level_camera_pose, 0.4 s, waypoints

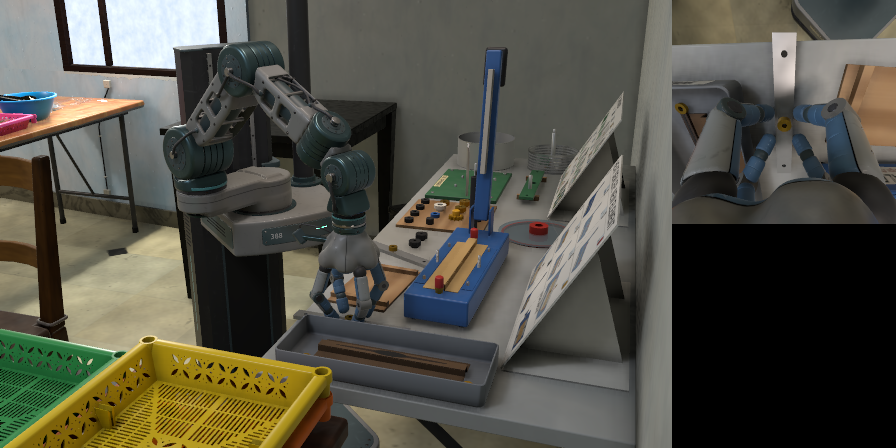R 11 585 1182, 0 100 0, 93 0 38, 42, tips 0 -31 157, 30 0 157, 0 30 157, -30 0 158. Base. Camera 613, -1 33 94, 100 2 0
R503646546500600500593500538042t500500500i500500500m500500500r500500500 B500500500

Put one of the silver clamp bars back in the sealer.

R503649546500600500593500538036t500504500i501500500m500495500r505500500 B501500500
